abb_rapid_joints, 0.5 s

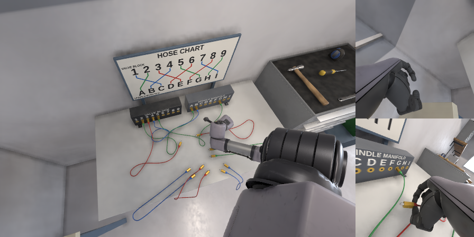R joints -34 25 100 -21 -82 128, 181 -539 57, 8 -17 -98, -30 -94 13, 0, tips 13 35 108, 21 54 109, 5 45 63, -12 43 56, -28 40 51. L joints -25 15 140 0 -50 0, 406 311 296, 48 16 -86, -87 21 -45, 12, tips 16 -28 108, 23 -66 109, 5 -43 74, -11 -40 66, -27 -38 59. Torso joints 601. Base. Head -58 62. Camera 194 -55 896, 25 -40 -88, -85 -52 0
T_ROB_R: MoveAbsJ [-34.0,25.4,100.0,-21.0,-81.8,127.8], vmax, fine, tool0;
T_ROB_R: g_MoveTo 0.0;
T_ROB_R: Set_thumb [13.3,35.0,107.7];
T_ROB_R: Set_index [21.4,53.6,109.5];
T_ROB_R: Set_middle [5.0,44.6,63.1];
T_ROB_R: Set_ring [-11.8,42.7,55.7];
T_ROB_R: Set_little [-27.7,39.9,51.1];
T_ROB_L: MoveAbsJ [-25.1,15.3,140.0,0.1,-49.8,0.2], vmax, fine, tool0;
T_ROB_L: g_MoveTo 11.8;
T_ROB_L: Set_thumb [15.8,-27.7,107.9];
T_ROB_L: Set_index [22.6,-65.8,109.3];
T_ROB_L: Set_middle [5.0,-43.2,73.9];
T_ROB_L: Set_ring [-11.3,-39.8,65.9];
T_ROB_L: Set_little [-27.1,-37.7,59.2];
Set_torso [601.5];
Set_base [0.0,0.0,0.0];
Set_head [-58.3,62.1];

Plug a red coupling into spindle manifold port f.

T_ROB_R: MoveAbsJ [-15.3,27.2,82.1,-8.9,-103.0,148.5], vmax, fine, tool0;
T_ROB_R: g_MoveTo 0.1;
T_ROB_R: Set_thumb [17.7,48.5,100.9];
T_ROB_R: Set_index [20.5,40.8,101.5];
T_ROB_R: Set_middle [5.0,44.6,63.0];
T_ROB_R: Set_ring [-11.7,42.8,55.7];
T_ROB_R: Set_little [-27.5,40.0,51.1];
T_ROB_L: MoveAbsJ [-25.1,15.4,140.0,0.2,-49.8,0.2], vmax, fine, tool0;
T_ROB_L: g_MoveTo 11.6;
T_ROB_L: Set_thumb [15.8,-27.5,107.9];
T_ROB_L: Set_index [23.2,-65.8,109.3];
T_ROB_L: Set_middle [5.0,-43.2,73.7];
T_ROB_L: Set_ring [-11.4,-39.7,65.8];
T_ROB_L: Set_little [-27.4,-37.9,59.0];
